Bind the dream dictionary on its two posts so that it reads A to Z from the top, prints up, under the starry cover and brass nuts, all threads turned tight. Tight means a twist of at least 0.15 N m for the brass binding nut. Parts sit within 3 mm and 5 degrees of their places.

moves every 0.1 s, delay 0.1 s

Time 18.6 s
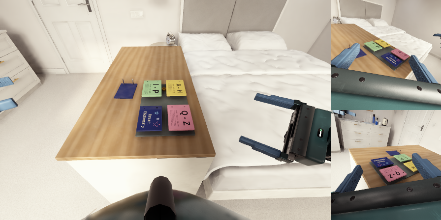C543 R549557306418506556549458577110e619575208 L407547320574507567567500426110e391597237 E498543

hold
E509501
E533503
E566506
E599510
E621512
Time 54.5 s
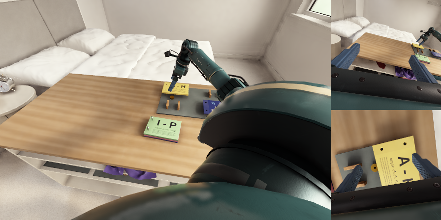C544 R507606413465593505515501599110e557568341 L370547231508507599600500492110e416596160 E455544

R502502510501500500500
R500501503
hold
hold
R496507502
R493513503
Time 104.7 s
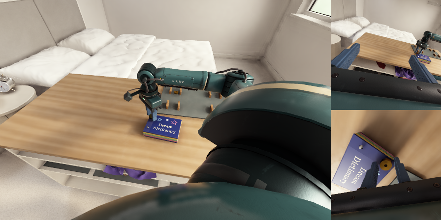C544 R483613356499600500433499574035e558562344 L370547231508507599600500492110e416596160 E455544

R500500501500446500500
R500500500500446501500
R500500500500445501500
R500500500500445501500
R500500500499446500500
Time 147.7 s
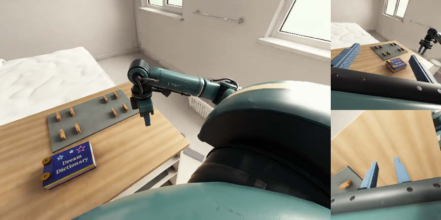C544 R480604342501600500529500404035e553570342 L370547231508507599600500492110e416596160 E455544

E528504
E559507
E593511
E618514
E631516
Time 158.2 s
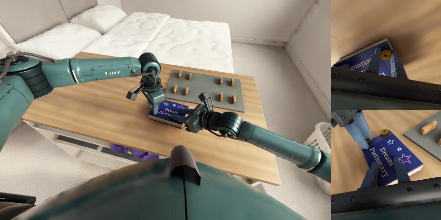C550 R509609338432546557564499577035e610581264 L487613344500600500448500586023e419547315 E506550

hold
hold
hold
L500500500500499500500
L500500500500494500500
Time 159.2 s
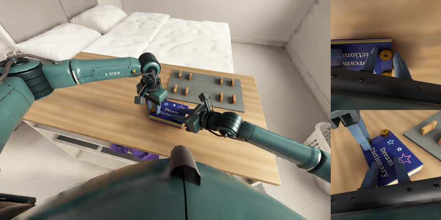C550 R509609338432546557564499577035e610581264 L487613345500600500414500551035e419548315 E506550

L500501500500450500500
L500501500500450500500
L500500500500450500500
L500500500500450500500
L500500500500450500500
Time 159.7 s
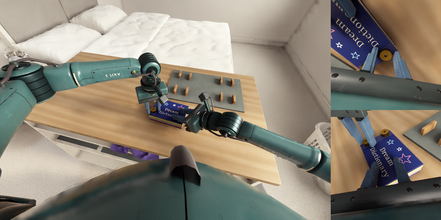C550 R509609338432546557564499577035e610581264 L487613344500600500408500460035e419550314 E506550

L500500500500450500500
L500500501500450500500
L500500501500454500500e500501500
L500501500500471500500
L500500500500489500500
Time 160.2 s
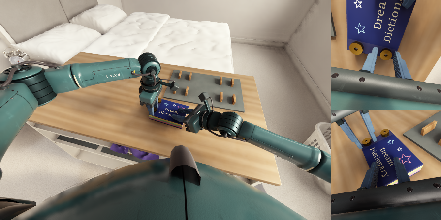C550 R509609338432546557564499577035e610581264 L487612345500600500472500404035e419552314 E506550

L500500500
hold
L500500500500501500492
hold
hold
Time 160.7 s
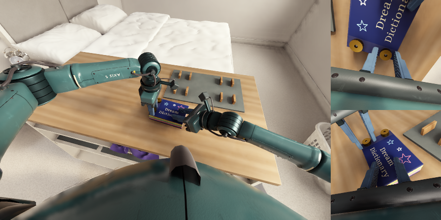C550 R509609338432546557564499577035e610581264 L487612344500600500476500403030e419552314 E506550

L500501501500500500492
hold
L500501500500500500492
L500501500500502500500
L500501500500515500500
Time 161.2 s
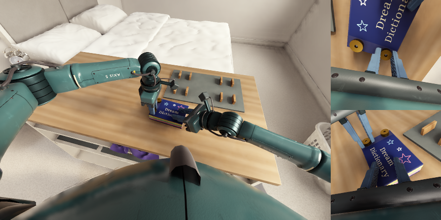C550 R509609338432546557564499577035e610581264 L487612344500600500476500403023e419552314 E506550

L500501500500530500500
L500501500500537500500
L500501500500535500500
L500501500500522500500
hold
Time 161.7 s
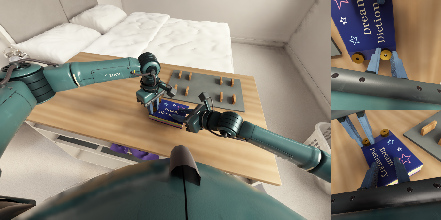C550 R509609338432546557564499577035e610581264 L487612344500600500430500428023e419551314 E506550

hold
hold
L500501500500517500500
L500501500500532500500
L500501500500538500500
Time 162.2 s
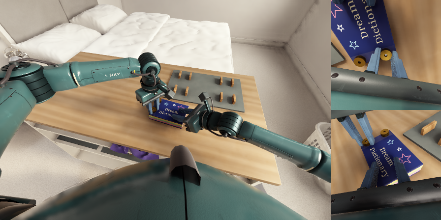C550 R509609338432546557564499577035e610581264 L487612344500600501419500442024e419550314 E506550

L500500500499535500500
L500500500499522500492
L500500501500509500500
hold
hold
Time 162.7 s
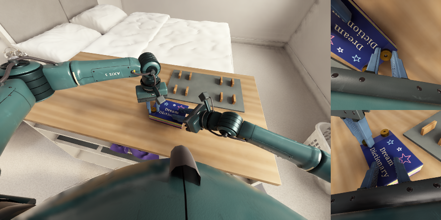C550 R509609338432546557564499577035e610581264 L487612344500600500402500480024e419549314 E506550

hold
hold
L500500501500499500520
hold
hold
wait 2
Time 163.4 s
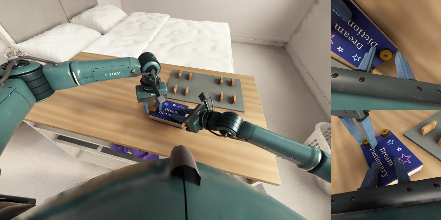C550 R509609338432546557564499577035e610581264 L487612345500600500402500479044e419549314 E506550

hold
L500499500500495500500
L500497500500485500500
L500496500500473500500
L500495501500461501500
L500495501500454501500
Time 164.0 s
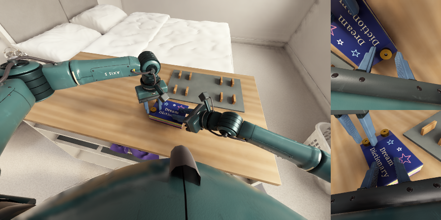C550 R509609338432546557564499577035e610581264 L487611344500600500409500458044e419549314 E506550

L500495500500452500500
L500496501500451500500
L501496504500451500500
L503497506500451500500
L503498508500452500500
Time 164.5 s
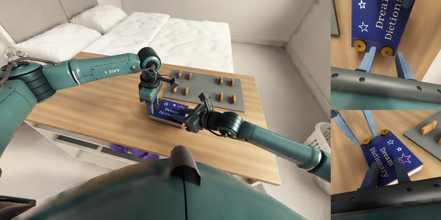C550 R509609338432546557564499577035e610581264 L488608345500600500476500403044e419550314 E506550

L504498509500452500500
L503498510500451500500
L503498510500451500500
L504498510500452501500
L504499510500452501500
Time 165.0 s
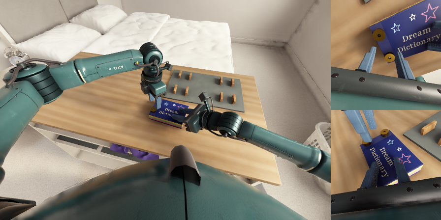C550 R509609338432546557564499577035e610581264 L489607350500600500555500416044e423552315 E506550

L503501509501452500500
L503503508500451500500
L503503509500451500500
L503502509500452500500
L503503508500452500500
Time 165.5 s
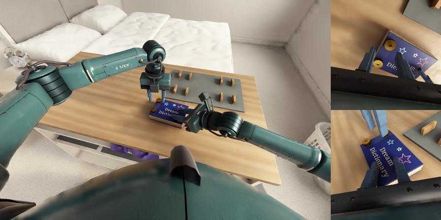C550 R509609338432546557564499577035e610581264 L491608355500600500600500501044e427554316 E506550

L503503508500451501500
L502503506500451501500
L501504504500452500500
L500505502500452500500
L501505501500452500500
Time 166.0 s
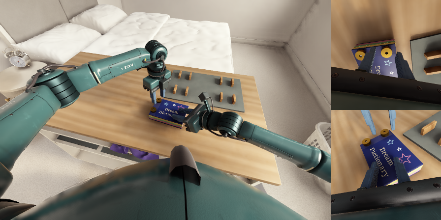C550 R509609338432546557564499577035e610581264 L492609358500600500560500580044e431556316 E506550

L501505500500451500500
L500504500500457501492
L500504500500467501500
L500504500500479500500
L500502500500491500500
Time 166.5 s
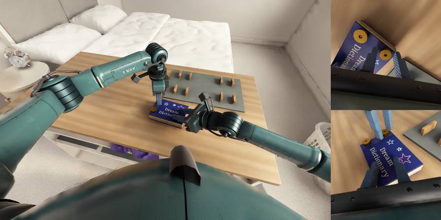C550 R509609338432546557564499577035e610581264 L492612359499600500484500599036e432560315 E506550

L500501501500498500500
L500500501
hold
hold
L500500500
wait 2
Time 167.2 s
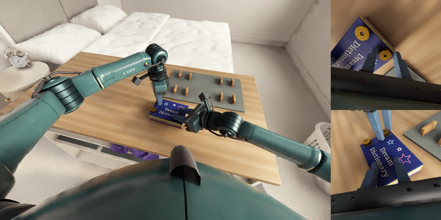C550 R509609338432546557564499577035e610581264 L492612359500600500476500597036e432560315 E506550

hold
L501500499500500500492
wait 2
L500501500500500500492
hold
L500501500500500500492
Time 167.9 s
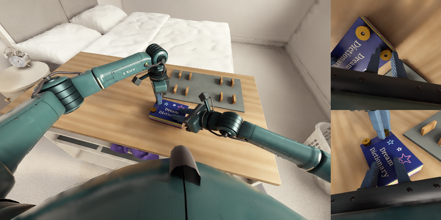C550 R509609338432546557564499577035e610581264 L493612358500600500476500597024e432560315 E506550

hold
hold
L500501500500503500500
L500501500500523500500
L500501500500544500500
L501501500500553500500
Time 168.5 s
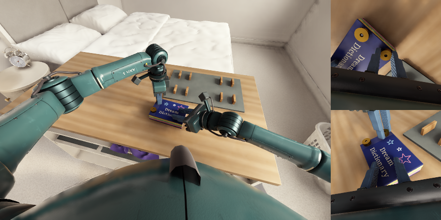C550 R509609338432546557564499577035e610581264 L493612358500600500490500600023e432560315 E506550

L501501500500555500500
L501501500500555500500
L500501500499555500500
L500501499499555500500
L500501499500556500500
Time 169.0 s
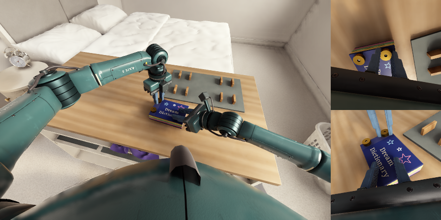C550 R509609338432546557564499577035e610581264 L493612359500600500579500561023e431557316 E506550

L500501499500556500500
L500501499499555500500
L500501499499555500500
L500501499500555500500
L500501499500556500500
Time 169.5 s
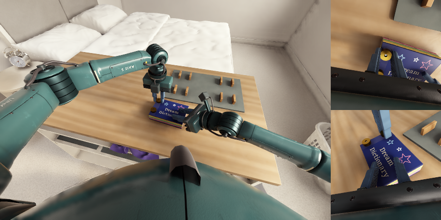C550 R509609338432546557564499577035e610581264 L493612359500600500593500463023e431554316 E506550

L500501499499556500500
L500501500499555500500
L499501500499555500500
L499501500500555500500
L499501500500555500500
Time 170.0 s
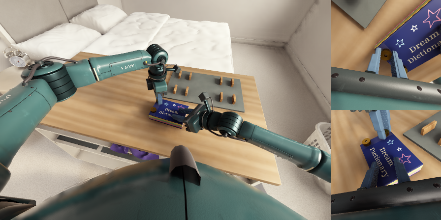C550 R509609338432546557564499577035e610581264 L493612358500600500515500401023e431551317 E506550

L499501500499556500500
L500501500499556500500
L500501500500555500500
L500501500500555500500
L500501500500556500500
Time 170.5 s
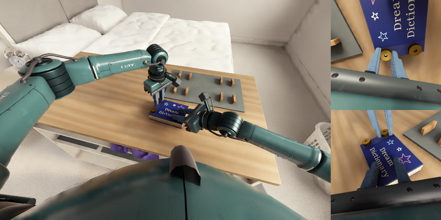C550 R509609338432546557564499577035e610581264 L493612358500600500423500436023e430549317 E506550

L500501501500556500500
L500501501500555500500
L500501501500555500500
L500501501500556500500
L500501500500552500500
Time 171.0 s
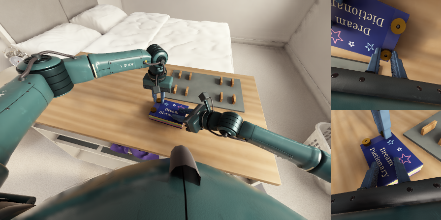C550 R509609338432546557564499577035e610581264 L493612358500600500406500533023e430548318 E506550

L500501500500533500500
hold
hold
hold
L501501500499501500512
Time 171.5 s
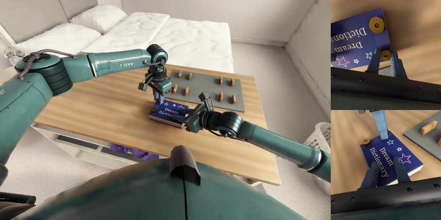C550 R509609338432546557564500577035e610581264 L493612358500600500433499574023e430547318 E506550

hold
L500500501500500500500
hold
L500500501500497500500
L500500500500491500500
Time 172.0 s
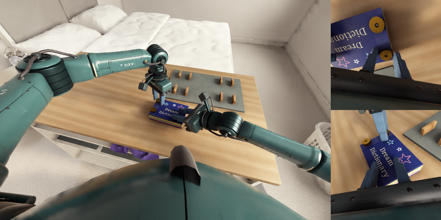C550 R509609338432546557564500577035e610581264 L493612358500600500434500575035e431547318 E506550

L500500500500479500500
L500500500500464500500
L500501500500454500500
L500501500500450500500
L500500501500450500500
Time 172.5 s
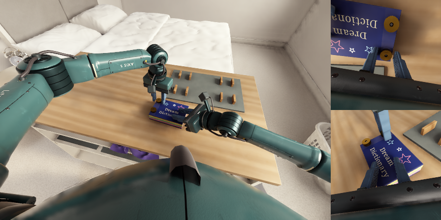C550 R509609338432546557564500577035e610581264 L493612358500600500406500534035e430548318 E506550

L500500501500450500500
L500500500500450501500
L500500500500450501500
L500500500500450500500
L500501500500450500500
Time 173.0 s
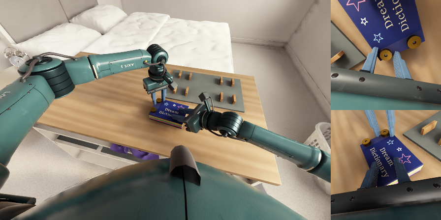C550 R509609338432546557564500577035e610581264 L493612358499600500417500444035e431549317 E506550

L500501500500450500500
L500500500500450500500
L500500501500461500500
L500500501500481500500
hold
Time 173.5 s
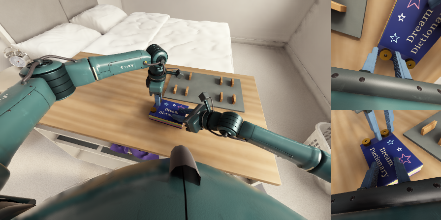C550 R509609338432546557564500577035e610581264 L493612358500600500490500401035e430551317 E506550

hold
hold
L500500500500500500492
hold
L500500500500500500492
L500500500500500500492
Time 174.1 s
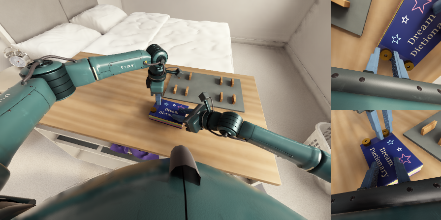C550 R509609338432546557564500577035e610581264 L493612358500600500494500400027e430551317 E506550

L500501500500500500492
hold
L500501500500509500500
L500501500500525500500
L500501500500536500500
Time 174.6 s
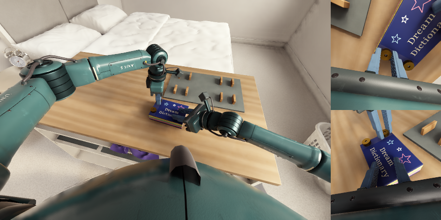C550 R509609338432546557564500577035e610581264 L493612358500600500490500401023e430551317 E506550

L500501500500539500500
L500501500500539500500
L500501500500539500500
L500501500500531500500
L500501500500515500500
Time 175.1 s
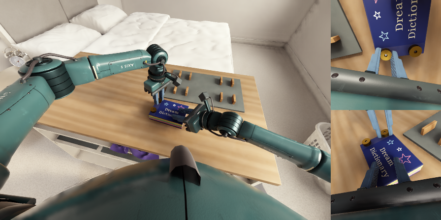C550 R509609338432546557564500577035e610581264 L493612358500600500428500430023e431549317 E506550

hold
hold
L500501500500516500500
L500501500500532500500
L500501500500537500500
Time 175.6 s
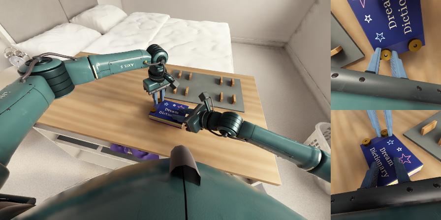C550 R509609338432546557564500577035e610581264 L493612358500600500415500448023e431549317 E506550

L500501500500535500500
L500501500500522500500
L500500500500509500500
hold
L500500501
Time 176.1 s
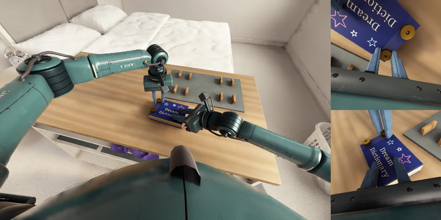C550 R509609338432546557564500577035e610581264 L493612358500600500400500492023e430548318 E506550

L500500501500500500527
hold
hold
hold
hold
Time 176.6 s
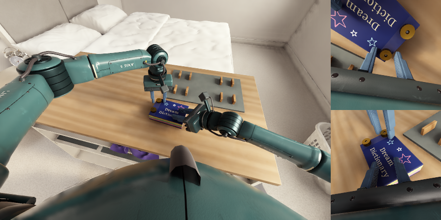C550 R509609338432546557564500577035e610581264 L493612358500600500400500492044e430548317 E506550

hold
R501503499 L500499500
R501496499 L500492500
R503487498 L499484498
R509477493e513484499 L497475494503500498500
R516472486 L495469489508500496500
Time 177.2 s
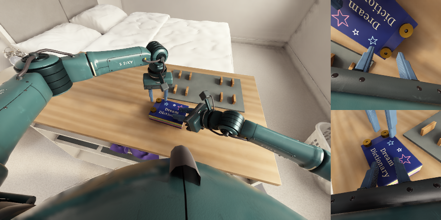C550 R510606338432547557564500577035e611580264 L492609358500600501400500492050e430547317 E506550

R523471480 L493465483512500495500
R528472477 L491465479514500494500
R527474478 L491468479514500494500
R523477481 L492473481512500495500
R518484485 L494480486509500497500
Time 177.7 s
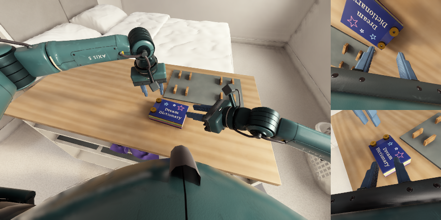C550 R522592327432547557564500577035e624567255 L489591349509597522401511493050e412539313 E506550

R512490490 L496487491506500498500
R506494496 L498494496
hold
L500500500500500500500
hold
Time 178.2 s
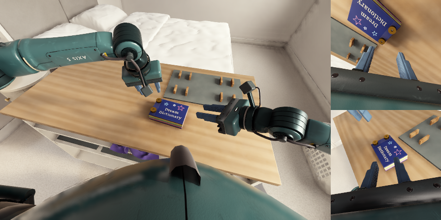C550 R528587323432547556564500577035e628560249 L487585345513594532401515495050e407537310 E506550

hold
hold
hold
hold
hold
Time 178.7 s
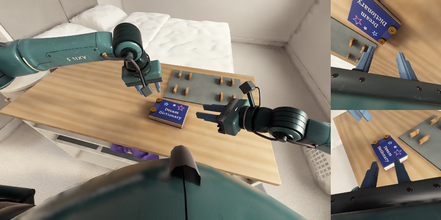C550 R528587323432547556564500577035e628560249 L487584345513594532401516495050e406537310 E506550

hold
hold
hold
